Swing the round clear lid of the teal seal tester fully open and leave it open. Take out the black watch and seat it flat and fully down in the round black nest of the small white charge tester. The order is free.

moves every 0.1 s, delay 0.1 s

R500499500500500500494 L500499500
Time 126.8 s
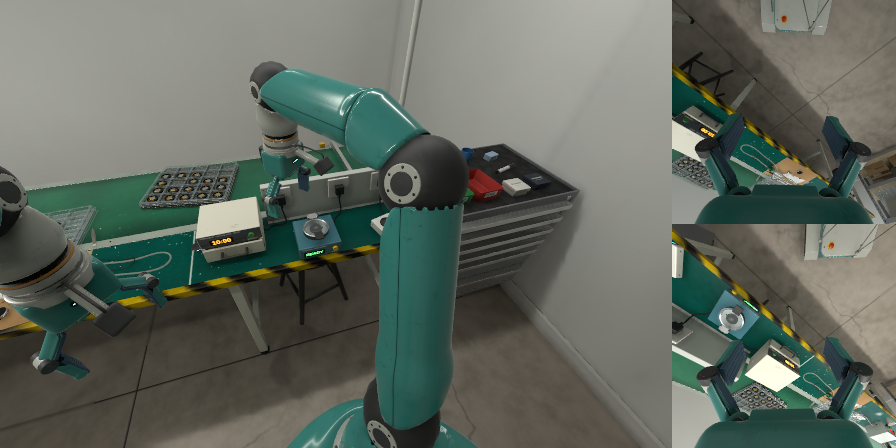C544 R476591363500600500453500412096e525541311 L429590289500600500453500412096e451545222

R502504504501503501500
R505512512502507502485
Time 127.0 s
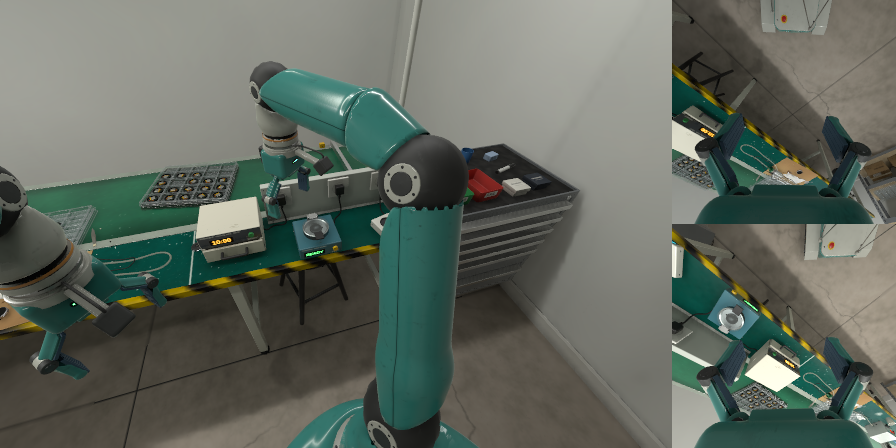C544 R476591363500600500452500412095e525541311 L428590289500600500453500412096e450545222

R507521519504511503500
R508527525505515504490
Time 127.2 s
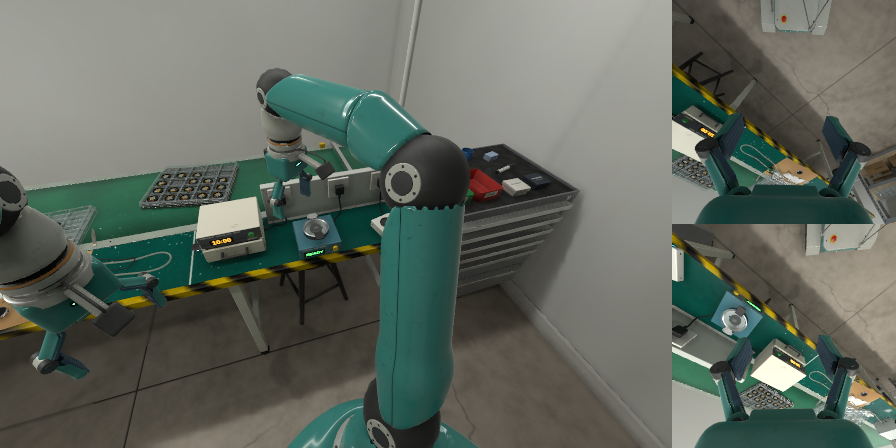C544 R477595366498600502447501415081e525541311 L428590289500600500453500412096e450545222

R509529527505516504500
R509530528506517504487
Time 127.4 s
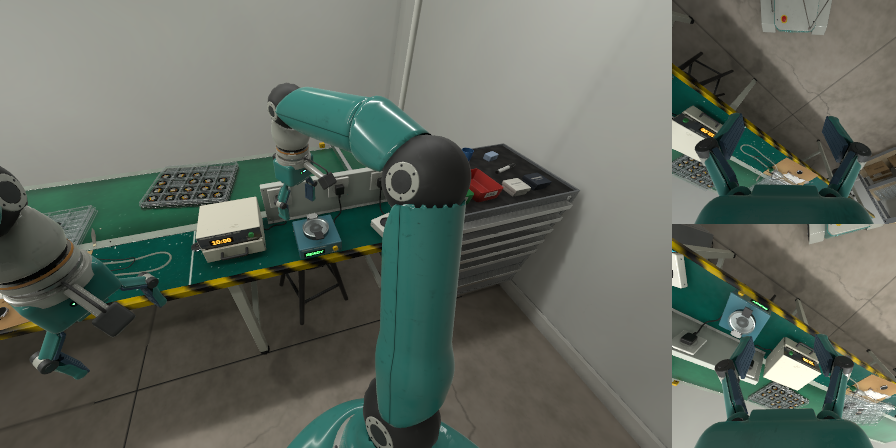C544 R479601372496600506437502422072e526541312 L428590289500600500453500412096e450545222

R509530528506517504500
R509530527506517505486
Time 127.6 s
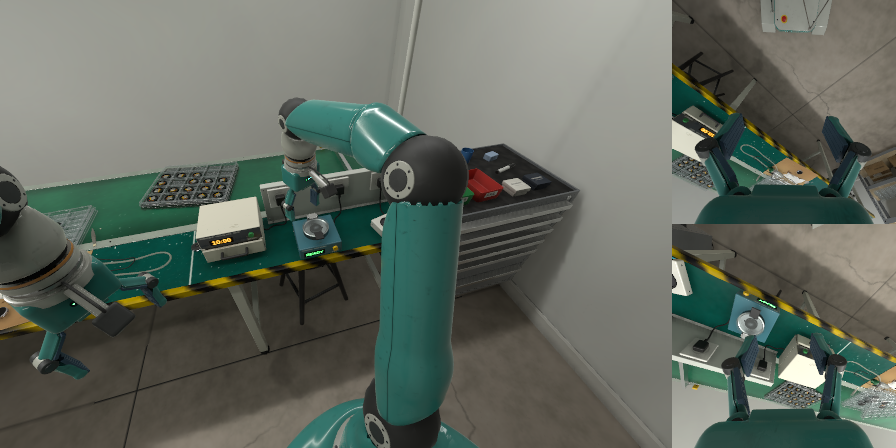C544 R481608378494599511428503431063e526542314 L428590289500600500453500412096e450545222

R508528525506517505500
R507527523506517504493
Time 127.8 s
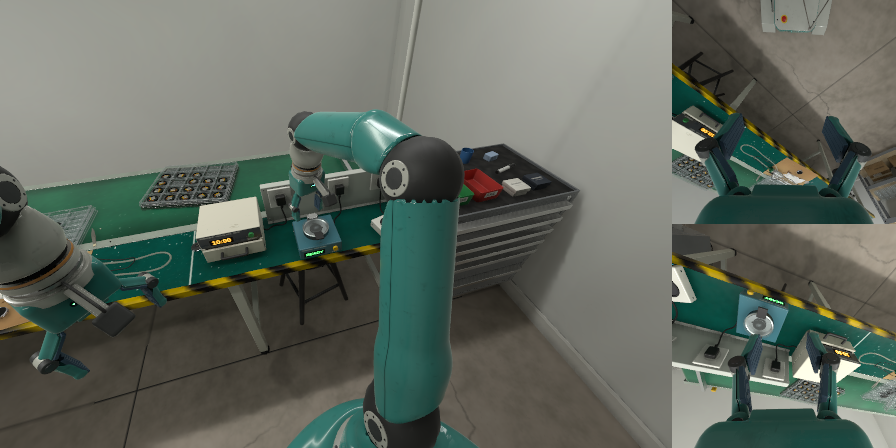C544 R483615384492598515420503441053e526543316 L428590289500600500453500412096e450545222

R508530524505515504500
R509535527505512503500
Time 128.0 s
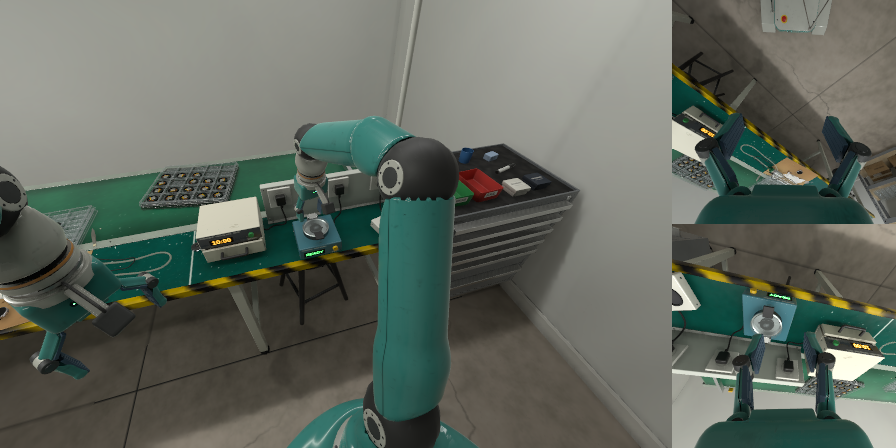C544 R484621389491598520413502451051e526545318 L428590289500600500453500412096e450545222

R509539528504511503497
R508540527504511503496
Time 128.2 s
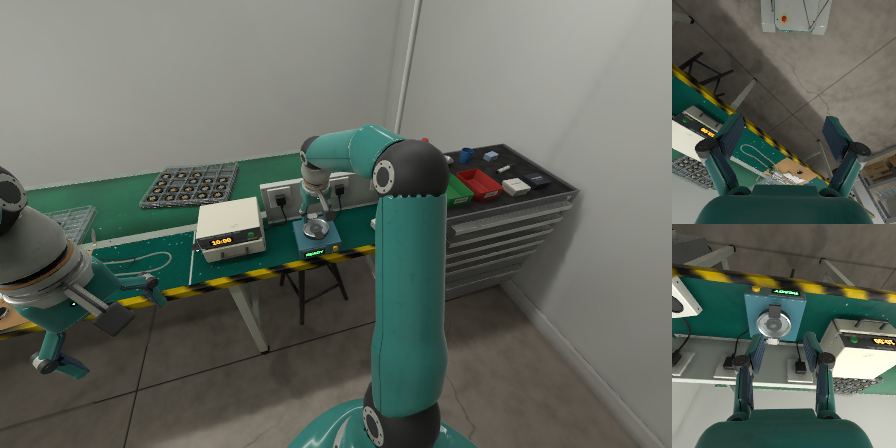C544 R486629395491597524409502459049e525547321 L428590289500600500453500412096e450545222

R507534522504510502500
R506524516503507502500
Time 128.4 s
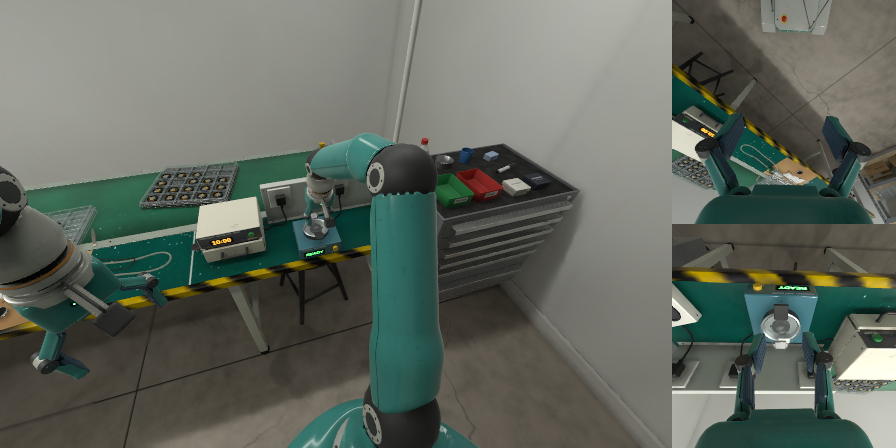C544 R487638400491596527406500466047e524551326 L428590289500600500453500412096e450545222

R504513509502504501500 L501498499
hold
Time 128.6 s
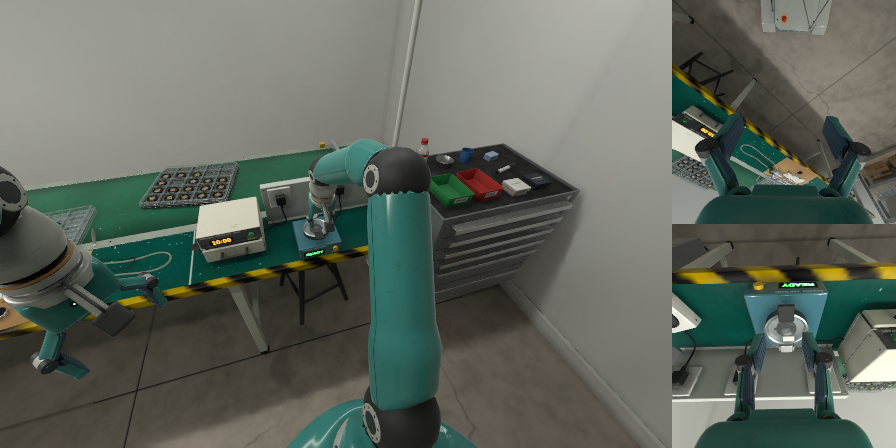C544 R489642403491595529404500471047e523554329 L428590289500600500453500412096e451545222

R500500500501500500500
hold
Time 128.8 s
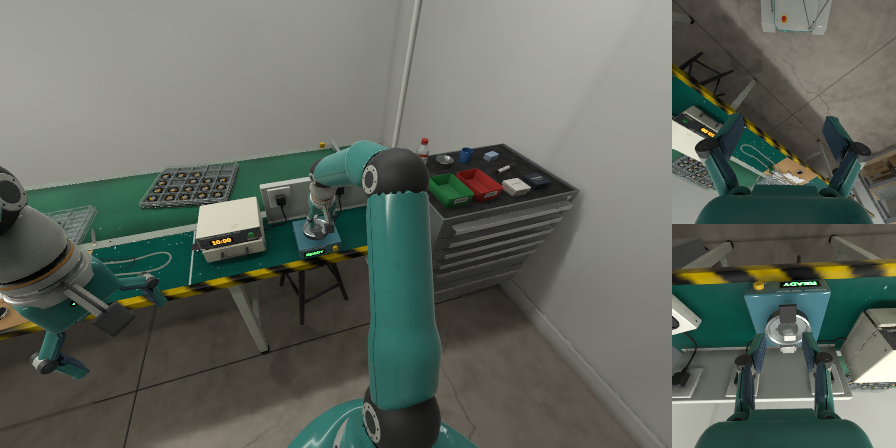C544 R489643404491595529404500471047e523554330 L429590289500600500453500412096e451545222

hold
hold
